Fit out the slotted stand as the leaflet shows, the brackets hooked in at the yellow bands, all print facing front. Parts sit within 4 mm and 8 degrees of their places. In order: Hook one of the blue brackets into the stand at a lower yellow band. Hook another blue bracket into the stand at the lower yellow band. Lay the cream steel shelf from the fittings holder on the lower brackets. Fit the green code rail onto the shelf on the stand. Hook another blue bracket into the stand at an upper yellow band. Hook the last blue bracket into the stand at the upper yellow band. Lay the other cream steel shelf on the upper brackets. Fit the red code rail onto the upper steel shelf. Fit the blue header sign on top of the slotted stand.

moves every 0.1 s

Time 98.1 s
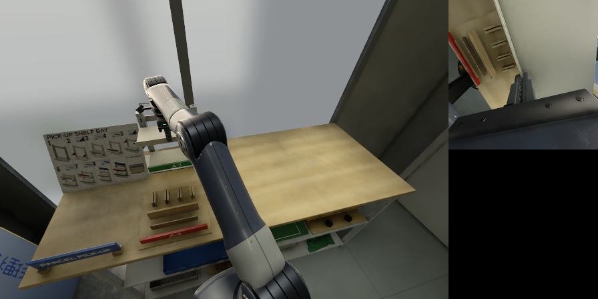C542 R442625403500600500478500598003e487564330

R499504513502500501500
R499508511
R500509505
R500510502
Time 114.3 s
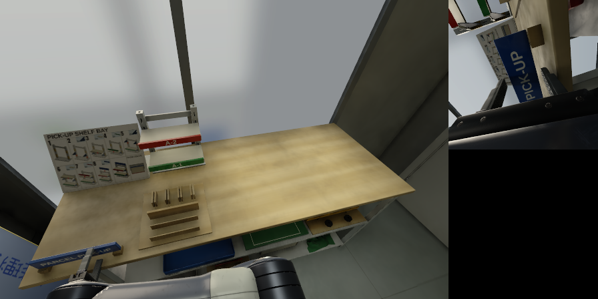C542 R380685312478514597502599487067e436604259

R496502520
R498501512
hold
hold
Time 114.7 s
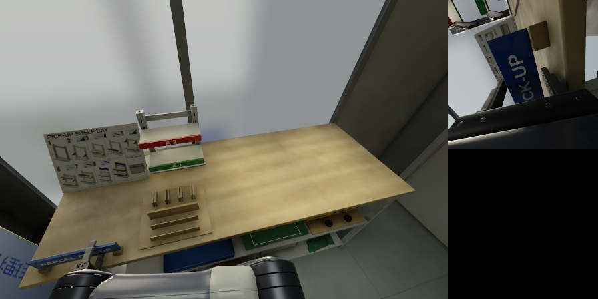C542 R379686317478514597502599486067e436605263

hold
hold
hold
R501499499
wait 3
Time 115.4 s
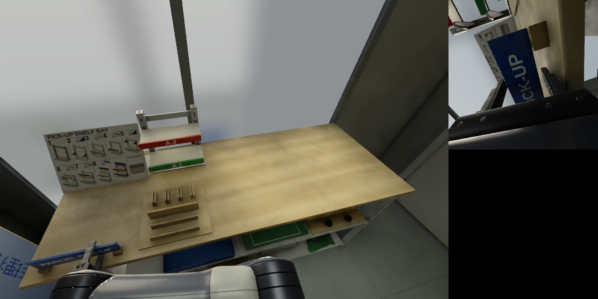C542 R379686317478514597502599486067e436605263

R501499500500500500460
R501500500500500500460
R501500500500500500460
R501499500500500500460
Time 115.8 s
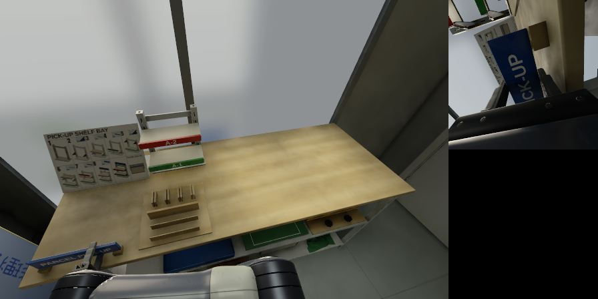C542 R379686317478514597502599486055e436605263

R501499500500500500490
R501499500500500500490
R501499500500500500490
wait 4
R501485500
R501471501
R503464504
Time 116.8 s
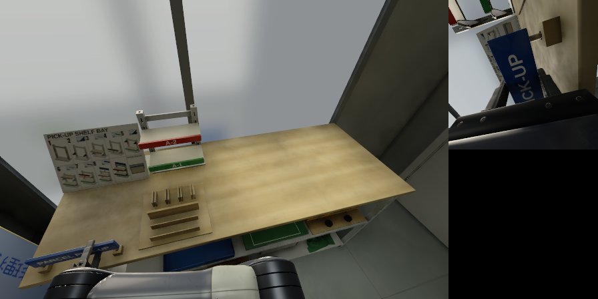C542 R379680317478514597503599486055e437600263

R506463510501501500500
R511463521
R517464532500502500500
R520466537500503499500
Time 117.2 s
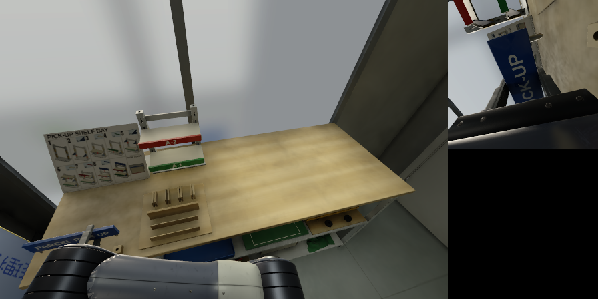C542 R384664326480514597503599487055e442584269

R521470539500503499500
R522471540500503500500
R523472540500503500500
R523472541
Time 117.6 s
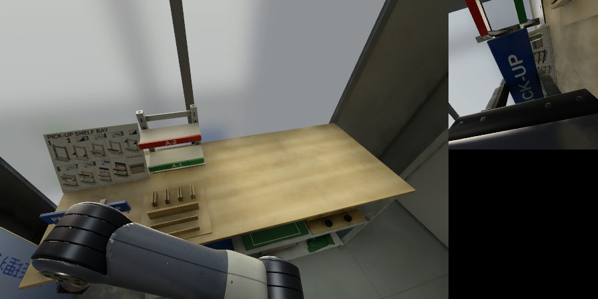C542 R393651343484514598504599486055e449572279

R523472541499502499500
R522472539
R522472540500502500500
R523472541500502501500
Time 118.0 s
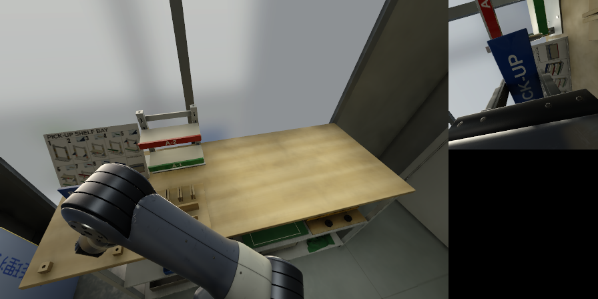C542 R403639361487515598505599485055e458561289

R522472540
R522472539
R523472540
R523473540500501501500
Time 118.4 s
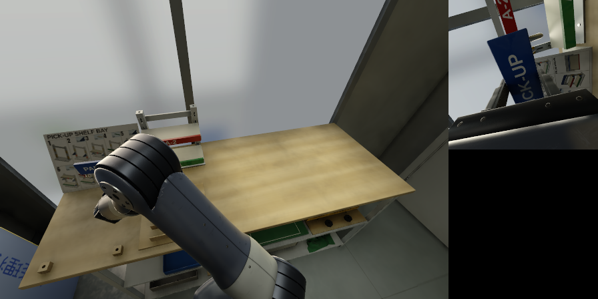C542 R413627379487515598505599485055e469554297

R523474539
R524474540500500501500
R524474540500499501500
R524474540
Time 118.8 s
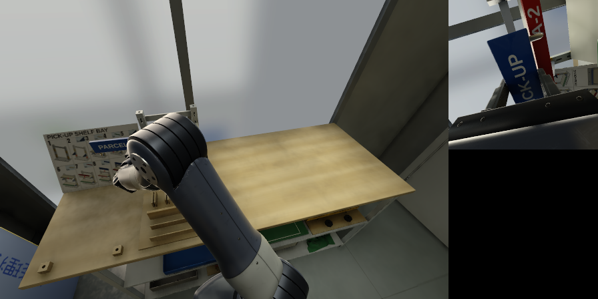C542 R423616397488516598504599485055e480548303

R524475539501499501500
R524475540
R524476542501498501500
R523477541500498501500
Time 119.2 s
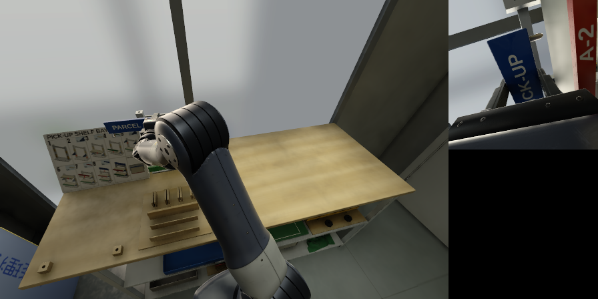C542 R433606415486514598504599486055e488546308

R523477542500498502500
R522478542500497502500
R522480543501497501500
R522483544501497500500
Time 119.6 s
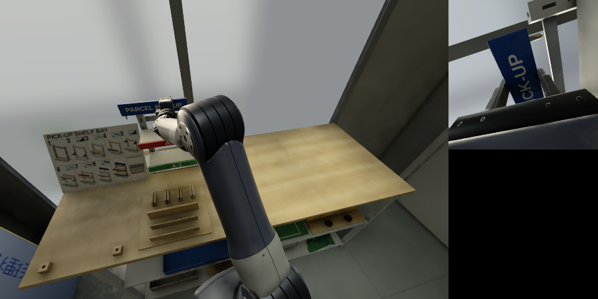C542 R443596434482514597503599486055e495547315

R519489541
R511497532500499501500
R503505523500499501500
R500505511
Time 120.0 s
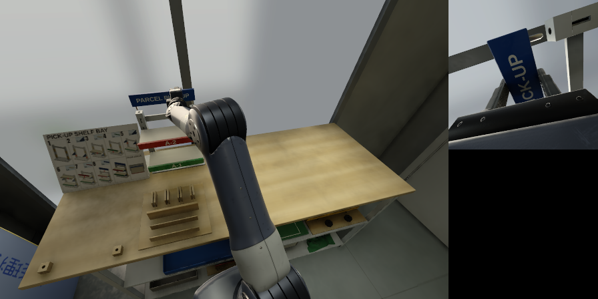C542 R448595449479514597503599486055e496553324

hold
hold
hold
hold
hold
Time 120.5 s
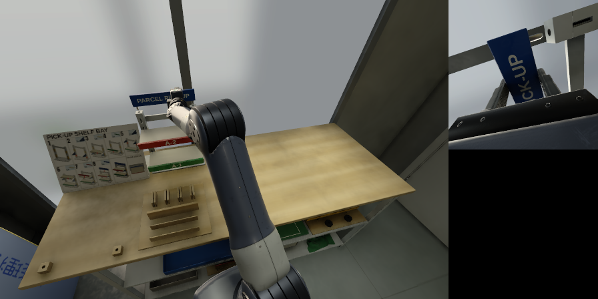C542 R448596450479514597503599486055e496553324

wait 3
R501503499
R501506499501500501500
R501508499
R502507499
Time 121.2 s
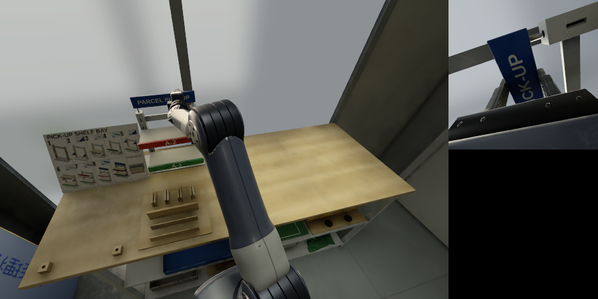C542 R448599450479513597503599487055e496554325

R502504499
hold
hold
hold
R501506499
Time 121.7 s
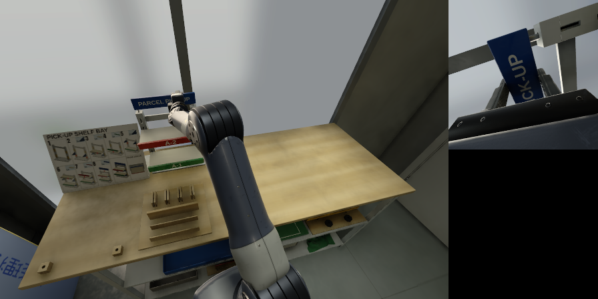C542 R448600450479513597503599487055e495555326

R501512499
R501509499
hold
hold
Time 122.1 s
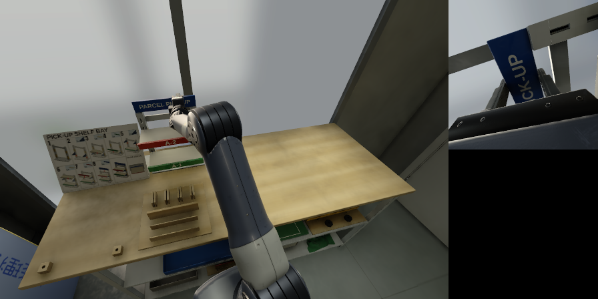C542 R448603450479513597503599487055e495556327

hold
R501499499500500500513
hold
hold
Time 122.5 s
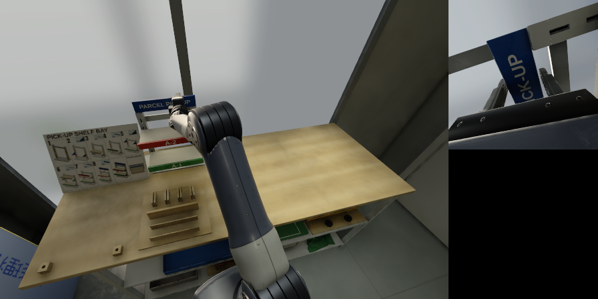C542 R448603450479513597503599487066e495556327

hold
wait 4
R502499499
hold
hold
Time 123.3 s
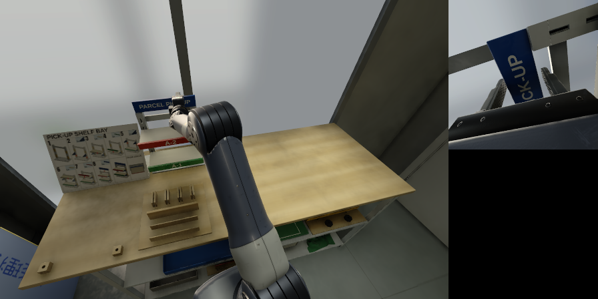C542 R448603450479513597503599487068e495556327

R501498499
hold
R502498497
R504497487
R507496476
R509495467
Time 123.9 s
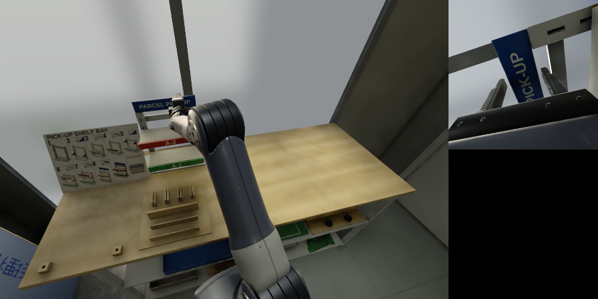C542 R449603445479513597503599487068e496552323

R510494463
R510494461
R510495460
R510494461
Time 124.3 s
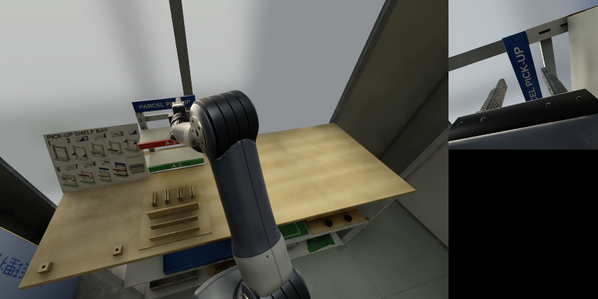C542 R453600428479513597503599487068e500543312

R510494462
R509495469
R507497479
R504498490
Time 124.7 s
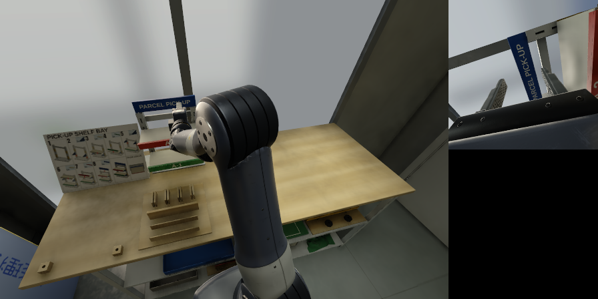C542 R456598415479513597503599487068e504538303

hold
hold
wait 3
R500500500
hold
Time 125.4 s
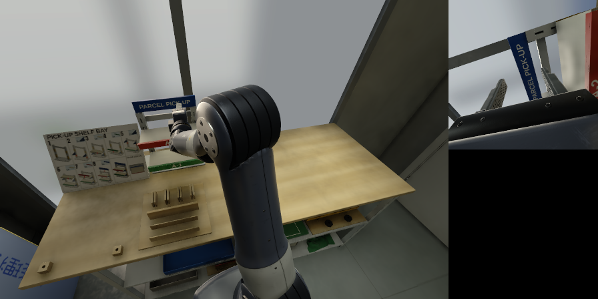C542 R456598414479513597503599487068e504537302

hold
hold
hold
hold
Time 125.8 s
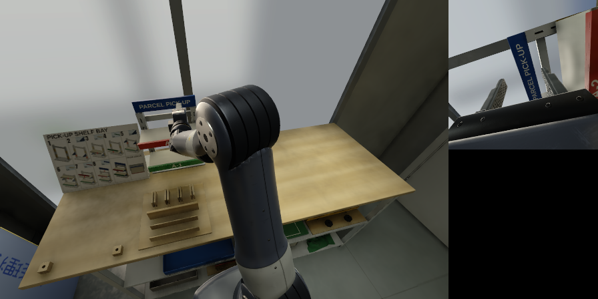C542 R456599414479513597503599487068e504537302

hold
hold
hold
hold
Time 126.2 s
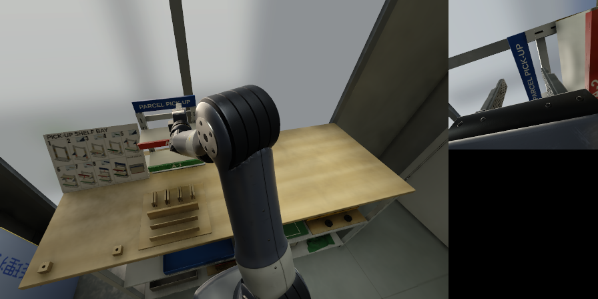C542 R456599414479513597503599487068e504537302

done
